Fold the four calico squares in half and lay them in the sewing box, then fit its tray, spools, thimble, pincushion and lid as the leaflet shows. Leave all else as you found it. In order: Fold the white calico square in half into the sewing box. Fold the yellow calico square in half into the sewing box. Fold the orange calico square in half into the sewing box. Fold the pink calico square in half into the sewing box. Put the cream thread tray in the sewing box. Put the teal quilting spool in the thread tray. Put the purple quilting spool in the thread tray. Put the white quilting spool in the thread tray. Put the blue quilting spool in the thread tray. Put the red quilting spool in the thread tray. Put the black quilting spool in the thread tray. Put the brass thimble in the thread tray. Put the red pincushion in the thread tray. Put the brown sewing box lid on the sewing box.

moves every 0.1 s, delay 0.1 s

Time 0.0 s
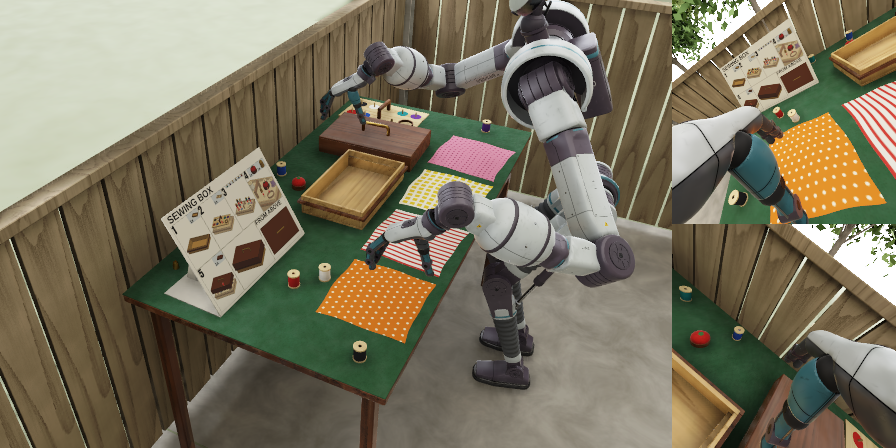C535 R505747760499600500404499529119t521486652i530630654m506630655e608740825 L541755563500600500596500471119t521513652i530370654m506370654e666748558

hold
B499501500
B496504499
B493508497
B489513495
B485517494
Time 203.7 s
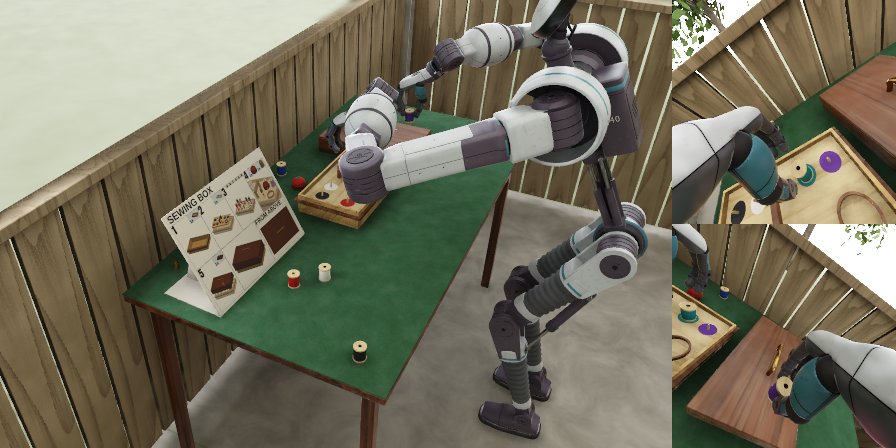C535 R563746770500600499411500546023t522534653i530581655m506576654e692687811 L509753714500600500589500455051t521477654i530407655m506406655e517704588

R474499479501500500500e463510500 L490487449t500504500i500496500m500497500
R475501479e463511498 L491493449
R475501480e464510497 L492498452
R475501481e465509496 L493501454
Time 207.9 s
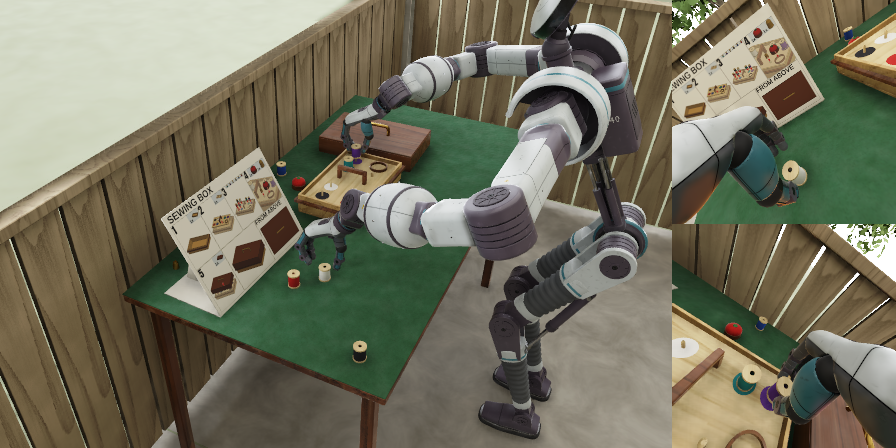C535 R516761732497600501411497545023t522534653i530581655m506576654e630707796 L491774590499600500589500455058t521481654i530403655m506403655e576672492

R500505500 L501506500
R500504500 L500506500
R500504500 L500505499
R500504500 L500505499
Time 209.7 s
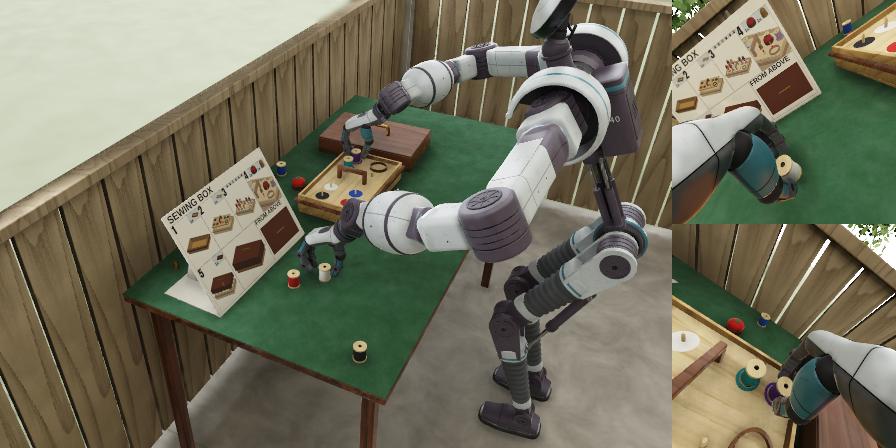C535 R516766732497600501411497545026t521533653i530582655m506577654e630709795 L491780589499600500589500455046t521474654i530408655m506408655e574673493

Rt500497500i500503500m500503500 Lt500495500i500506500m500505500
Rt500494500i500506500m500509500 Lt500495500i500506500m500505500
Rt500491500i500509500m500513500 Lt500495500i500506500m500505500
Rt500494500m500511500 Lt500495500i500506500m500505500
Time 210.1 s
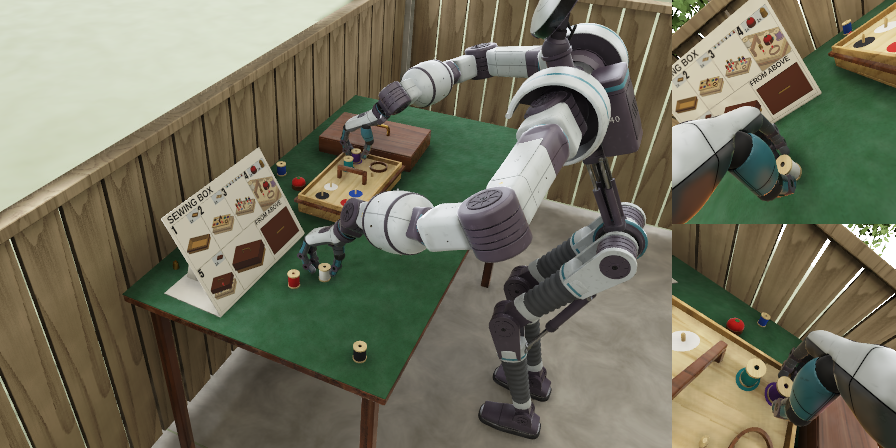C535 R516766732497600501411497545033t521529653i530585655m506581654e630709795 L491780590499600500589500455033t522469654i530416655m506415655e574673493

Lt500500499i500501500m500505500
Lm500505500
Ri499500500 Lm500505500
Lm500505500
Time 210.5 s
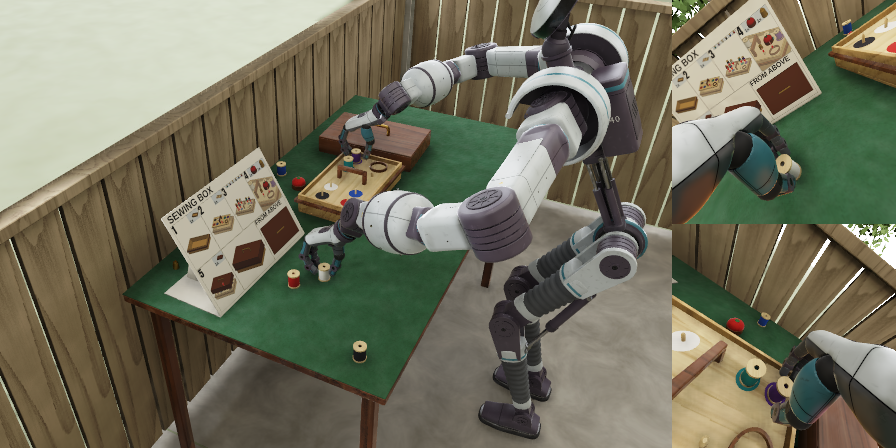C535 R516766732497600501411497545048t521524653i530592655m506592654e630709795 L491780590499600500589500455028t521468653i530418655m506422655e574673493

Lm500505500
Lt500499500i500503499m500500499
Lt500494499i500505499m500501499
Lt500489498i500507498m500502499
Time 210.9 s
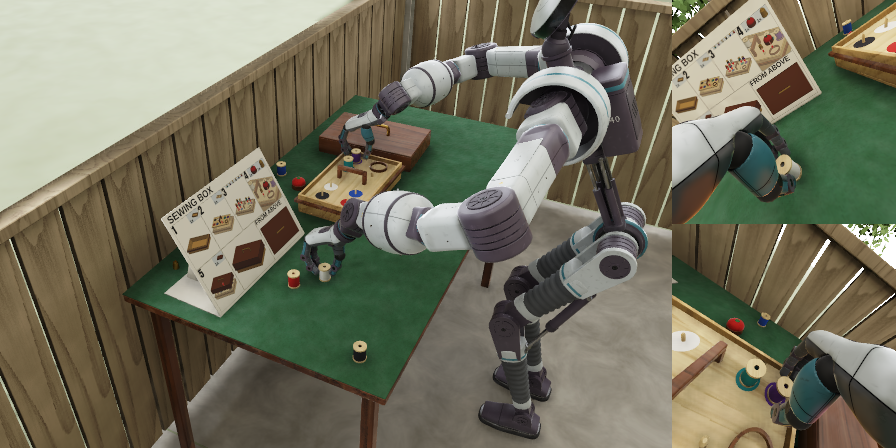C535 R516766732497600501411497545048t521523653i530592655m506592654e630709795 L491780590499600500589500455026t522469653i530419655m506425655e574673493

Lm500503499
Lt501492499m500502499
Li499505499
hold
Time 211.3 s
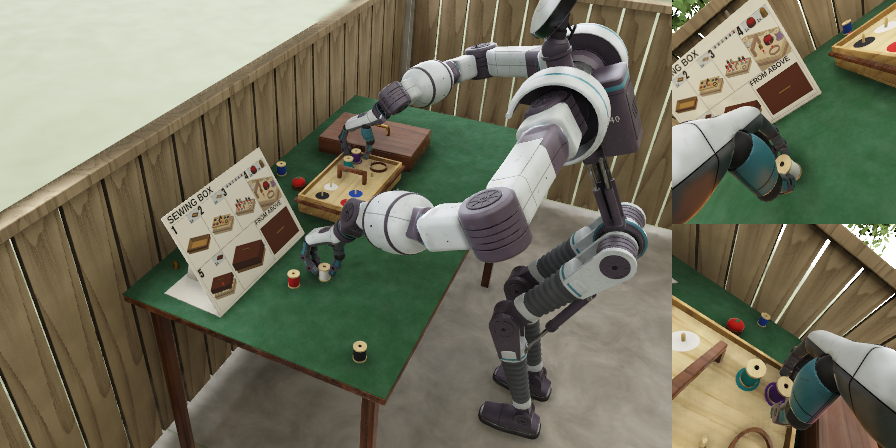C535 R516766732497600501411497545048t521523653i530592655m506592654e630709795 L491780590499600500589500455024t521467653i530421654m506425654e574673493

hold
R500494500 L500494500
R500486500 L500486500500501500500
R500479501500500499500 L500476501
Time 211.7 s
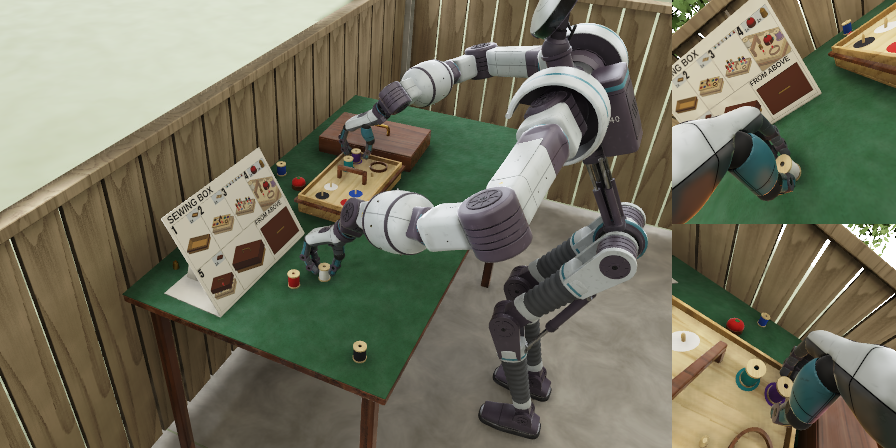C535 R516765732497600501411497545048t521523653i530592655m506592654e630709795 L491779590499600500589500455024t521467653i530420655m506425654e574673493

R500476502500500498500t500499500i500502500m500502500 L501470503500500499500
R498477506t500497500i500503500m500504500e497486503 L502464512
R495481511499500499500t500499500i500502500m500502500e499486504 L502462522
R493487515499500499500t500496500i500503500m500503500 L502469530
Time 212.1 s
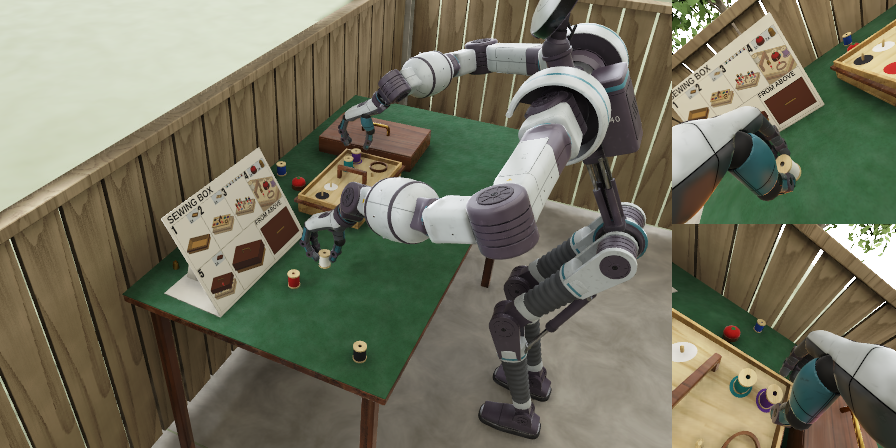C535 R516756733498600501411498545051t521522653i530594655m506594654e629704797 L492767592500600500589500455024t521467653i530420655m506425654e577670492

R493493518i500503500 L503479535
R493496518500500499500 L503487538t501491498i500507498m500503499
R493498517 L502491540t501489497i500508498
R493499517 L503493543e470516520
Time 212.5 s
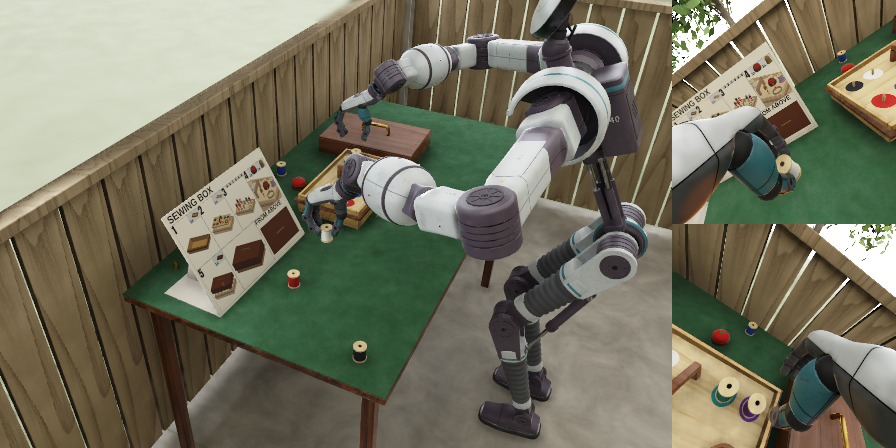C535 R513752740500600500411500545057t521519653i530597655m506597654e630701798 L493756606500600500589500455024t521467653i530420655m506425654e570674496

R493499517 L503494545t500491498i500507498e468514523
R492498518 L502494547t500493498i500506498m500502499
R492499517 L503496548t501491498i500507498
R492500515 L502497548t501492498i499506498
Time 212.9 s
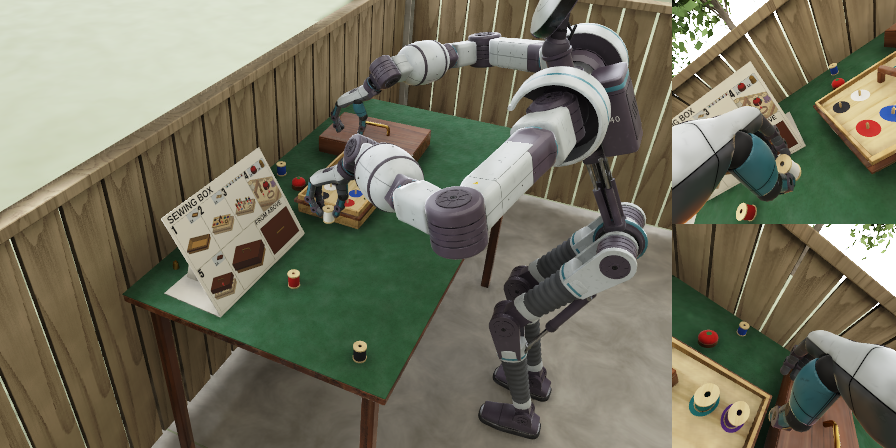C535 R510751747500600500411500545058t521519653i530597655m506597654e631700799 L494753625500600500589500455024t521467653i530420655m505425654e556681506

R492499513 L501498547t501490498
R492499512 L502499546t501492499e469514535
R492499511e498496500 L502499546i500505499e470512536
R492500511 L501500546e472513539
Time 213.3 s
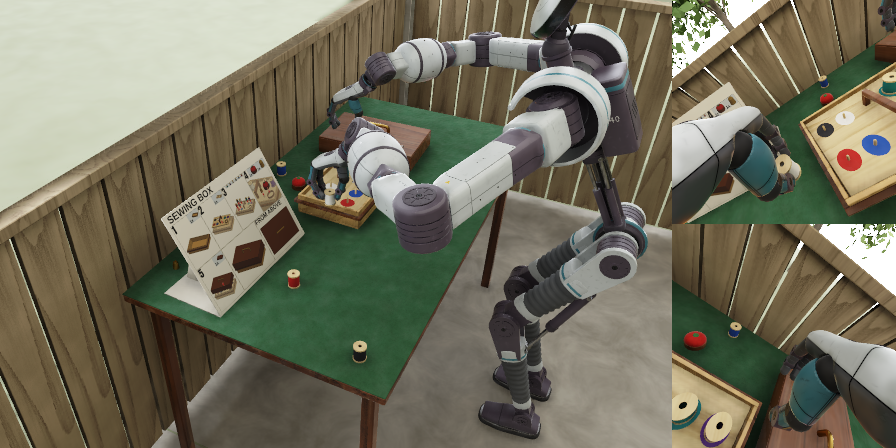C535 R506751753500600500411500545058t521519653i530597655m506597654e631699799 L495752646500600500589499455024t521467653i530420654m505425654e542689521

R491499510 L501501546e474514540
R491501508 L501503546e476514542
R491500507 L500503546e478513543
R492500507 L501503545e481511541
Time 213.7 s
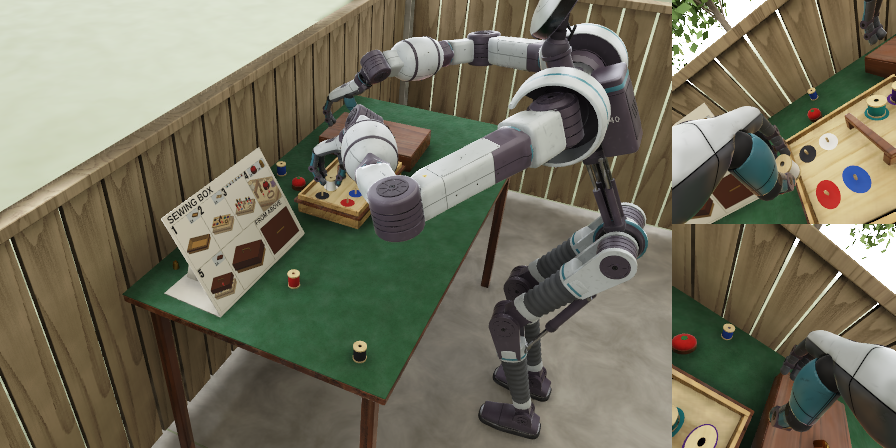C535 R503751758500600500411500545058t521519653i530597655m506597654e630698799 L495753666501600499589499455024t521467653i530420655m505425654e530694538

R493500506 L502506542e484511539
R494500505 L501509535e488511533
R495500503 L501512528e492511526
R497500501 L501510518e496508517
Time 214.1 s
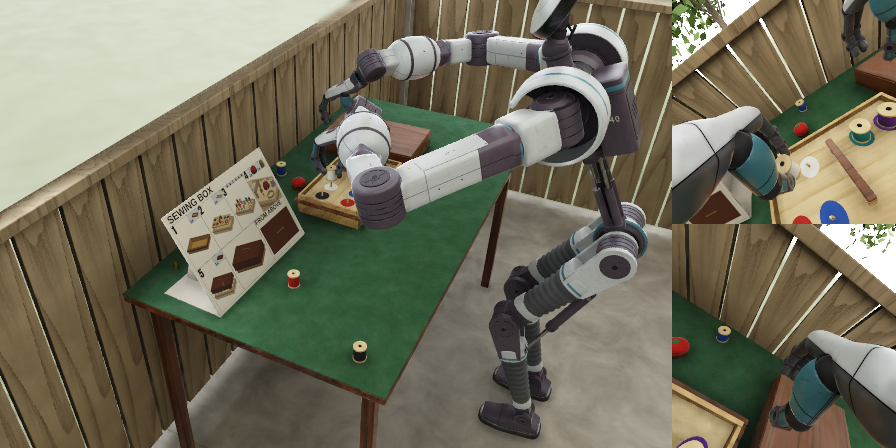C535 R499751760500600500411500545058t521519653i530597655m506597654e628698798 L495756684500600499589499455024t521467653i530420655m505425654e523699556

R498499500 L501507510e498505510
L501504504
R500500500
hold
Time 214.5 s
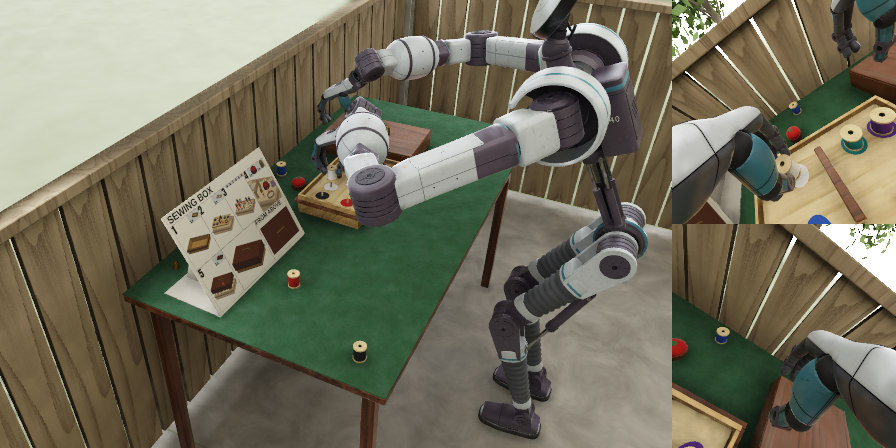C535 R498751761500600500411500545058t521519653i530597655m506597654e628698798 L496759689500600499589499455024t521467653i530420655m505425654e522702561

hold
hold
L499500500501500501500
L498501500
L499503500
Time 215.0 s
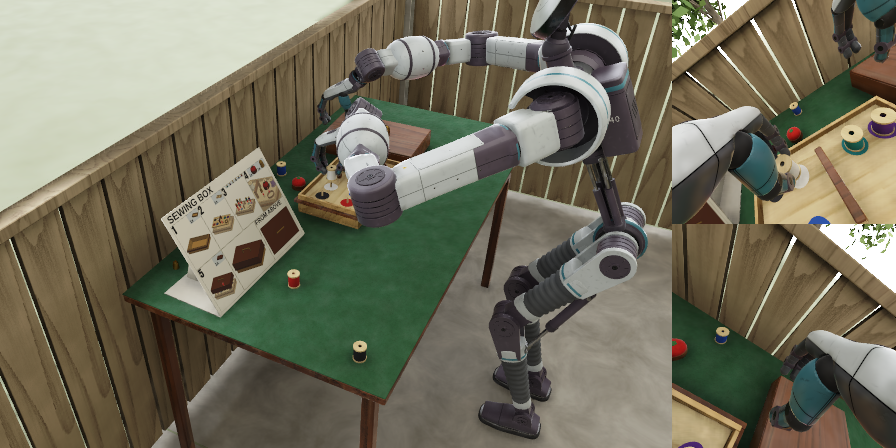C535 R498751761500600500411500545058t521519653i530597655m506597654e628698798 L495759689499600500589501455024t521467653i530420655m505425654e522702561

L499504500501500500500
L500504500
L500504500
L500505500
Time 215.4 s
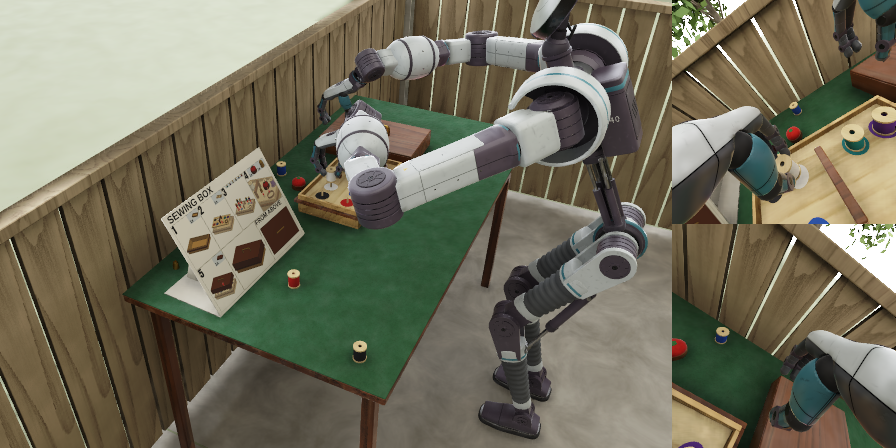C535 R498751761500600500411500545058t521519653i530597655m506597654e628698798 L495761689499600501589501455024t521467653i530420655m505425654e523703560

L500505500
L500504500
L500504500
L500504500
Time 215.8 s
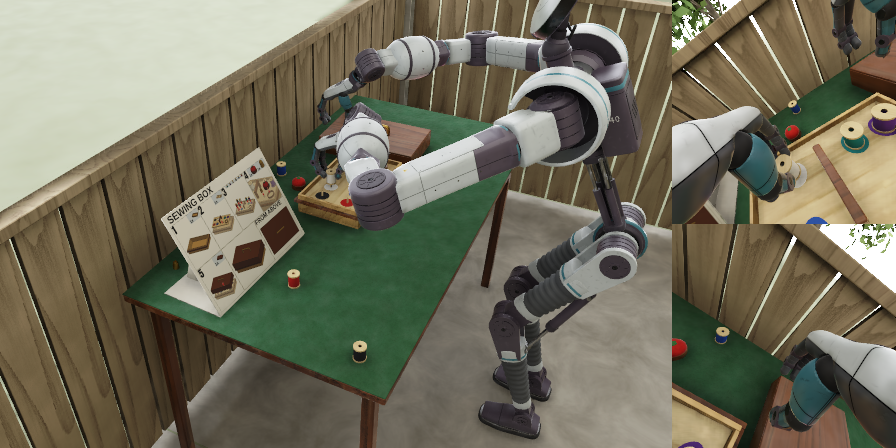C535 R498751761500600500411500545058t521519653i530597655m506597654e628698798 L495763689499600501589501455024t521467653i530420655m505425654e523704560

L500504500
L500504500
L500504500
L500504500
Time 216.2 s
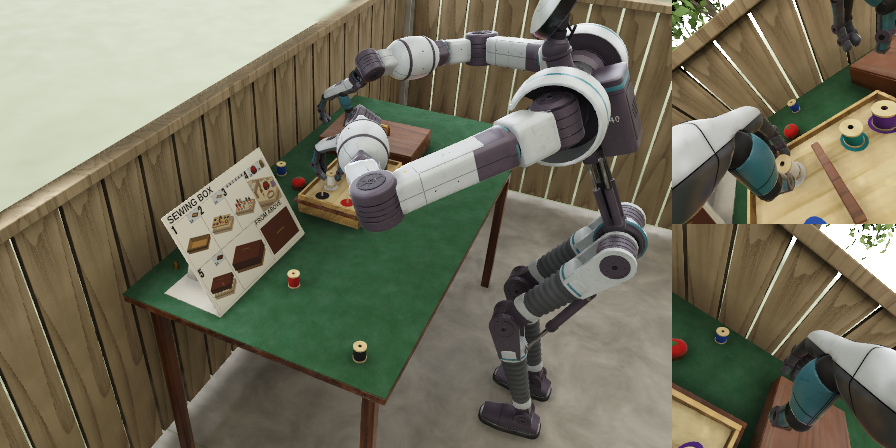C535 R498751761500600500411500545058t521519653i530597655m506597654e628698798 L495764689499600501589501455024t521467653i530420655m505425654e523705561

L500504500t500492498i500506499m501501500
L500505500
L500504500
L500502500
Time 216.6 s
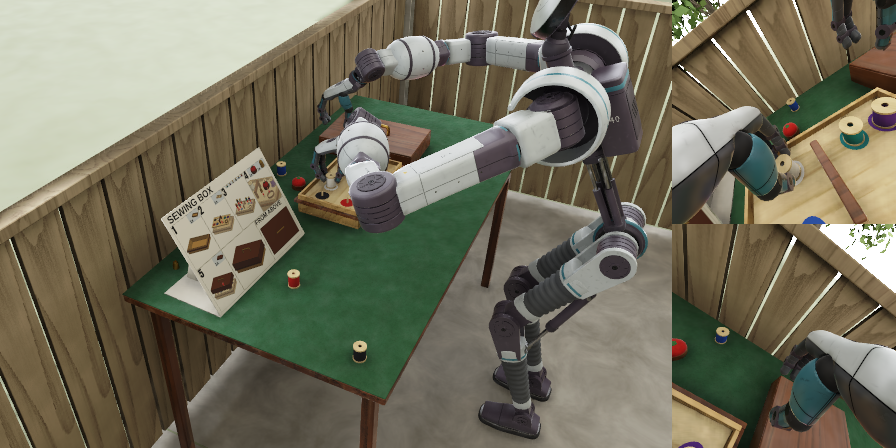C535 R498751761500600500411500545058t521519653i530597655m506597654e628698798 L495766689499600501589501455024t521466653i530420655m506424655e523706561

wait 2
Lt500496499i500503499
Lt500501500i500501500m500501500
Li500499500m500499500
hold
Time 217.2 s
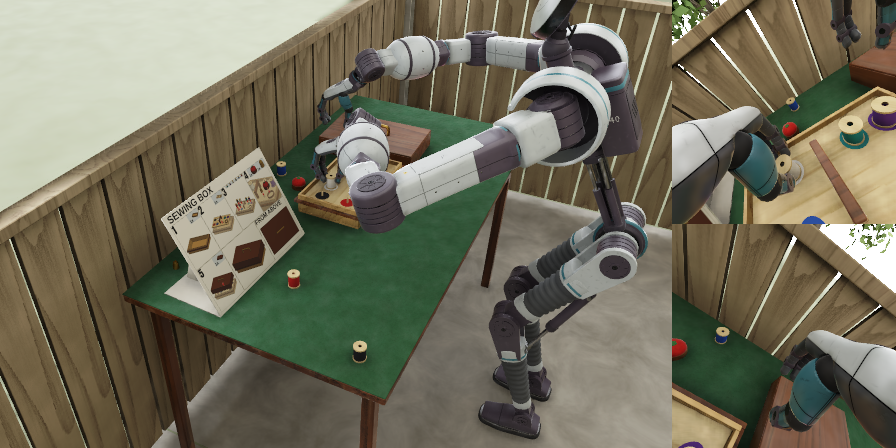C535 R498751761500600500411500545058t521519653i530597655m506597654e628698798 L495767689499600501589501455026t521468653i530420655m506424655e523706561

Lt500501500i500498500m500498500
Lm500498500
Lt500505500i500495500m500495500
Lt500507500i500492500m500489500
